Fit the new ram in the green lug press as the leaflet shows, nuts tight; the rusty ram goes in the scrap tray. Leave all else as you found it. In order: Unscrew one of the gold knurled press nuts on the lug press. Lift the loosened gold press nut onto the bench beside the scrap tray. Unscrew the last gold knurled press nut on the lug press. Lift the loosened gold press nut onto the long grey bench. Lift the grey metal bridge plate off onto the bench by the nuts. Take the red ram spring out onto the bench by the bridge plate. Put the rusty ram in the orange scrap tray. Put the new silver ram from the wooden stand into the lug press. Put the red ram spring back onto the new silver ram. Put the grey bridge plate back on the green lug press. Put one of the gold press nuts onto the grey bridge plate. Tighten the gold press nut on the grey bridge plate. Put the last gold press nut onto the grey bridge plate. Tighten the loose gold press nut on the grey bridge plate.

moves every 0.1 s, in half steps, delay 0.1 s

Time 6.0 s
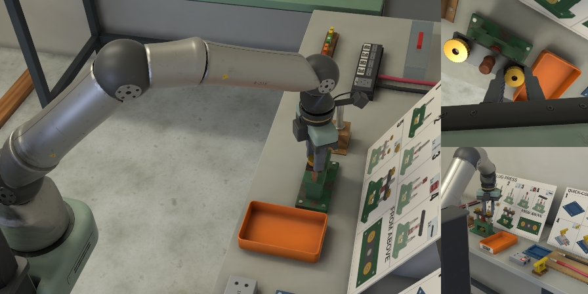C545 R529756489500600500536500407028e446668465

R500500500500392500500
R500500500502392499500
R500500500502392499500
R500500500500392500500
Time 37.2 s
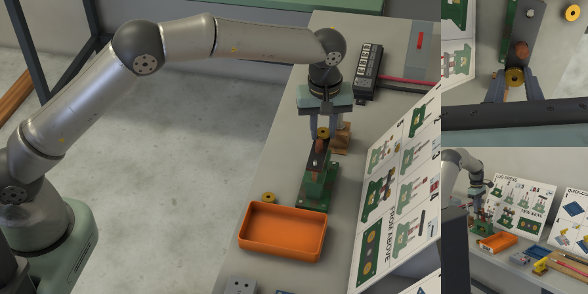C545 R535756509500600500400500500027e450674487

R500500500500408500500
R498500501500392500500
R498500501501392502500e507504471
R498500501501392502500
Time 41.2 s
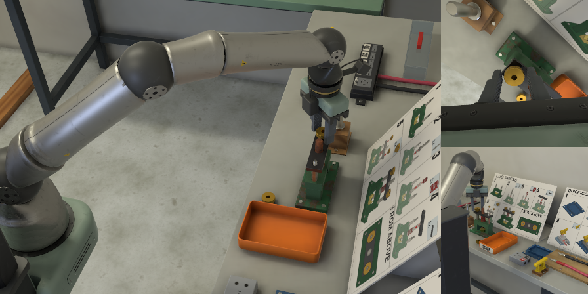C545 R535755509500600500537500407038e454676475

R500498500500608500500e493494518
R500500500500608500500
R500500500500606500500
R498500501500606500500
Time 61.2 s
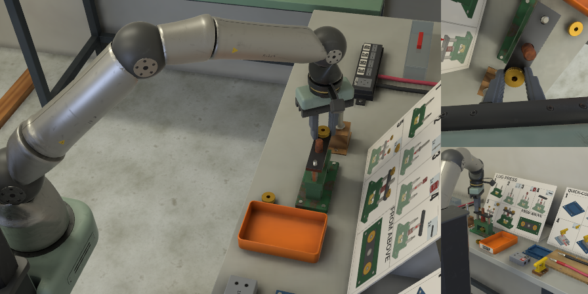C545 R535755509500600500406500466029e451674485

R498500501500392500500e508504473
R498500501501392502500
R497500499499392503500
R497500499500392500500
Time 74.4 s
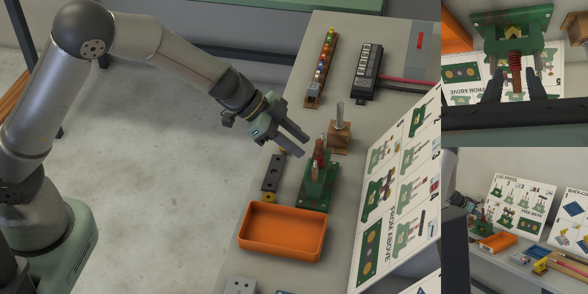C545 R525756501573564476532500595034e431655477

hold
R512510497
R525522493
R533528490
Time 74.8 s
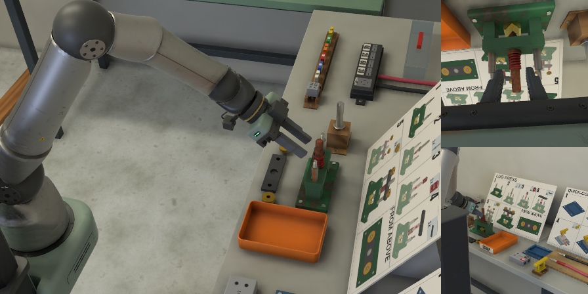C545 R526757501574563476530500595034e432656476

R529526492
R525520492
R519516494
R509510496
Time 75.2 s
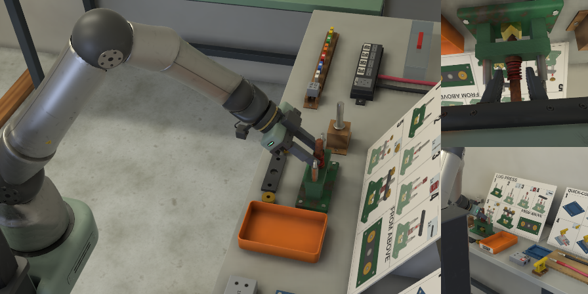C545 R533762499574563476531500595034e438660476

R502504499500498500500
R500500500
R500498500500500500466
hold
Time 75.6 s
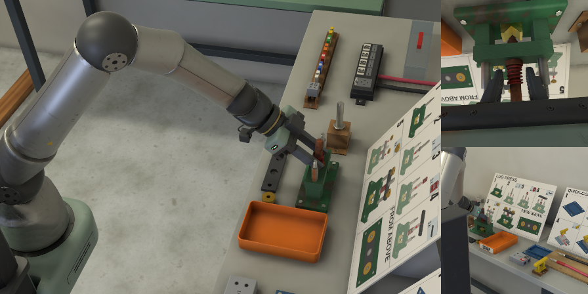C545 R534764498574563477530500595034e439661476

hold
hold
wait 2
R500472500
R500442500e466474493
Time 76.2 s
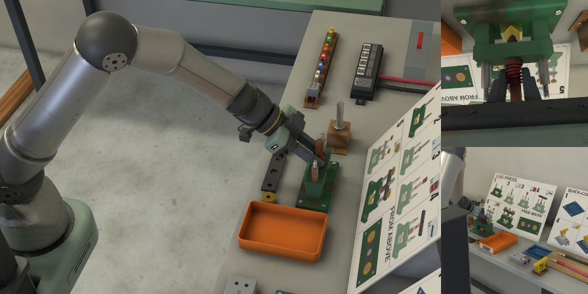C545 R534763498574563477530500595022e439661476

R500424500e459470491
R502422499e456470495
R498420501e455472496
R492428506
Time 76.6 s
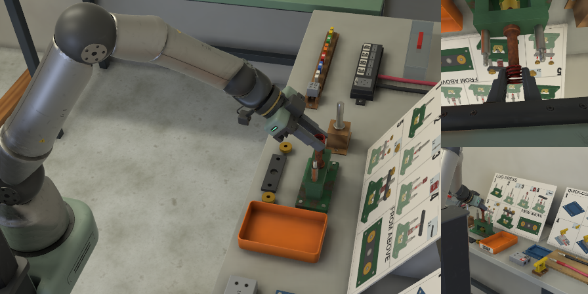C545 R534748498574563477530500595022e430655475

R462464518
R433508531
R435552532
R455582522
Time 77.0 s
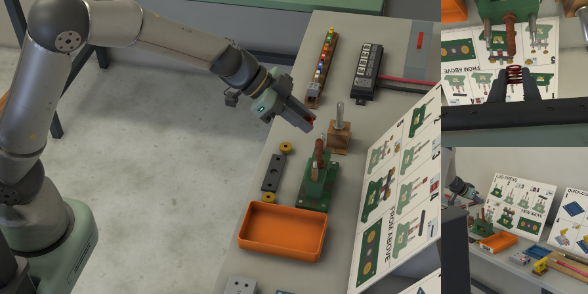C545 R528740501574563477530500595022e421650476

R477600512e556532509
R491604504e571544504
R501606497e575552507
R500600500e569554509
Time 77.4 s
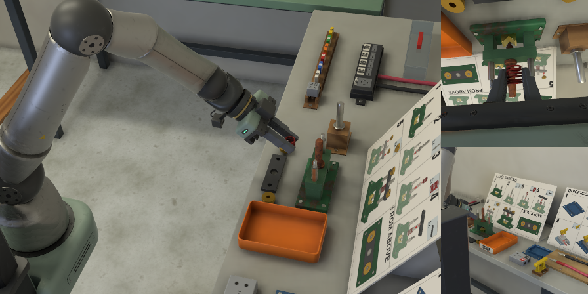C545 R519758505574563476530500595022e432656479

R498582501e556548509
R500560500e542538506
R500540500
R500528500
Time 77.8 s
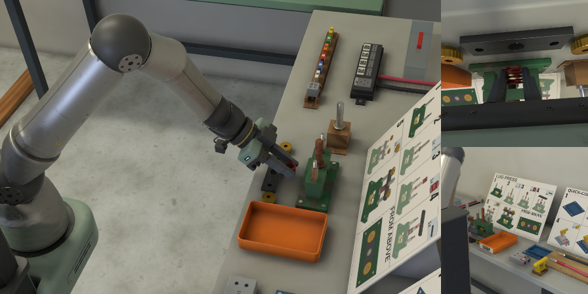C545 R520779505574563477530500595022e445667481

R500514500
hold
hold
hold
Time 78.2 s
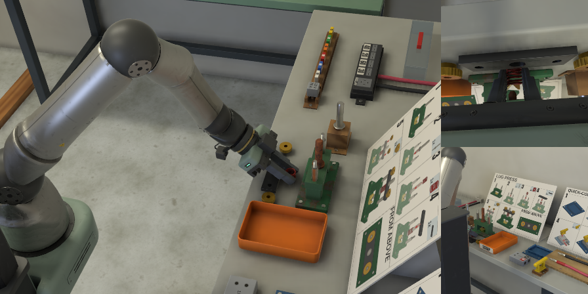C545 R520783505574563477530500595021e447669481

hold
R500500500500500500513
hold
hold
hold
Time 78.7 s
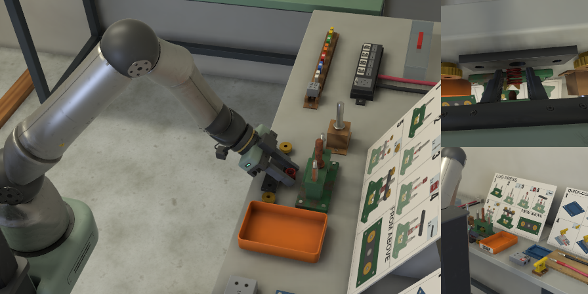C545 R520783505574563477530500595034e447669481

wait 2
R500470500
R502436499
R505414496
R511406491500500500497e438448483
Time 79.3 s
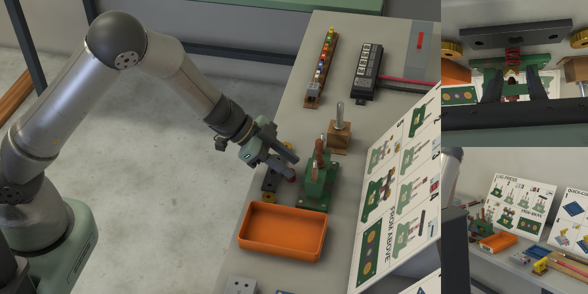C545 R520774505574563477530500595034e442665481

R520406485e443456479
R527414482
R522434486
R516456491
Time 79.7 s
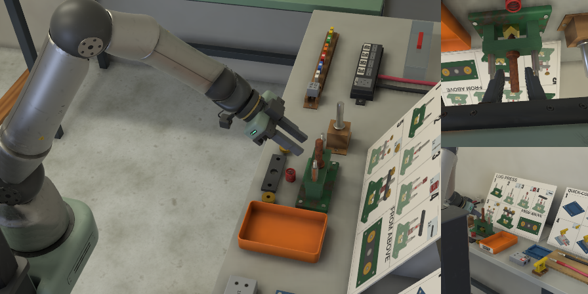C545 R524754502574563477530500595031e430655477

R508478494
hold
hold
hold
R512510497
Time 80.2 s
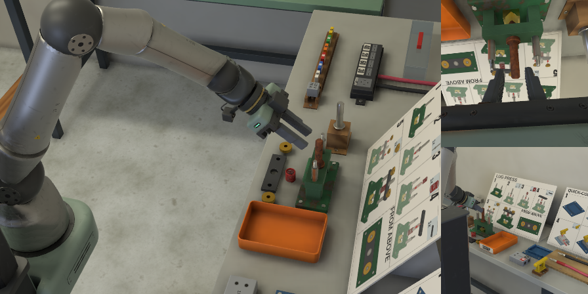C545 R526750501574563477530500595031e426653477

R525520493
R531526491
R528524490
R523522492
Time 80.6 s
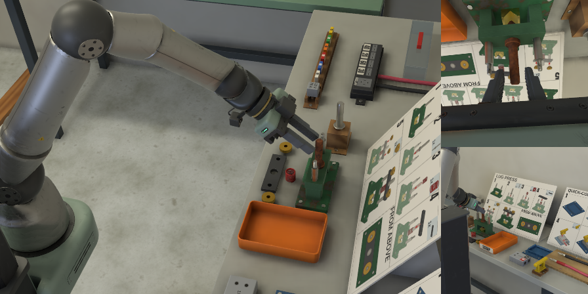C545 R530753500574563477530500595031e431656476

R517516495
R508508499
R502502499
hold
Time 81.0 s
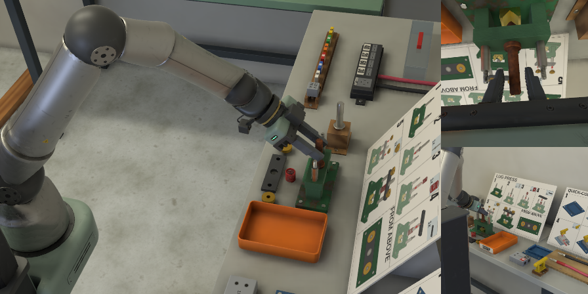C545 R534757498574563477530500595031e435658476

R500500500500500500469
R500500500
hold
hold
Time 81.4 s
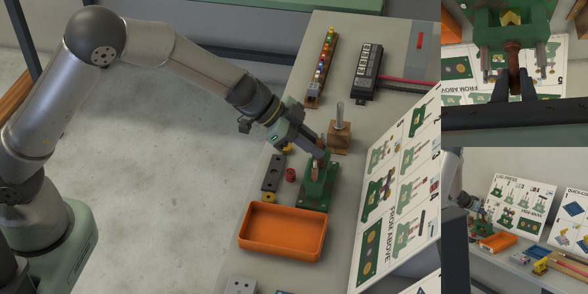C545 R534757498574563477530500595015e435658476

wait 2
R500472500
R500442500e468478492
R498424501e460472489
R497422499504504500500
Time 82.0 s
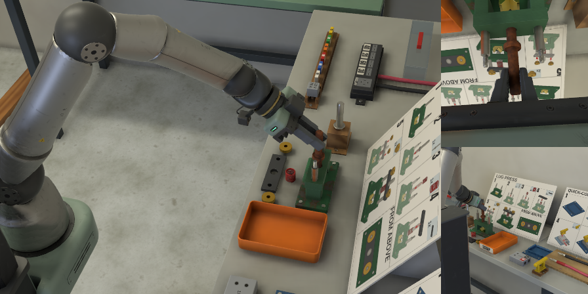C545 R534749498574563477530500595015e432656475

R480434493522520495500
R460448489539540490500
R451466482552552489500
R447482477556556489500
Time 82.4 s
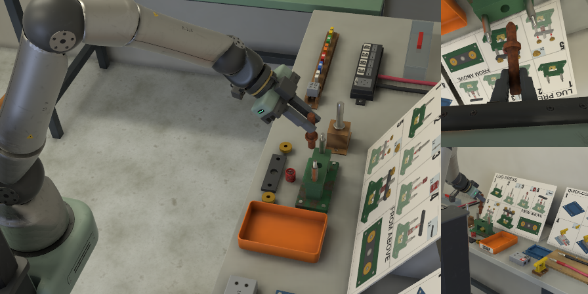C545 R528736497572565475548478585015e421649475

R451496471557560486500
R457504466556562484500
R464514461555562485500
R466522456554562483500
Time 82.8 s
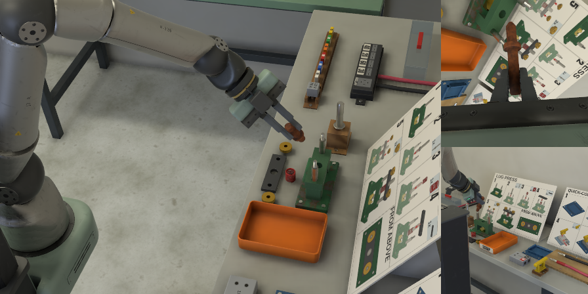C545 R518735490567569473573443538015e410645475

R469528454554562483500
R470528452553564486500
R473530453553564486500e494498487
R474534455554564483500
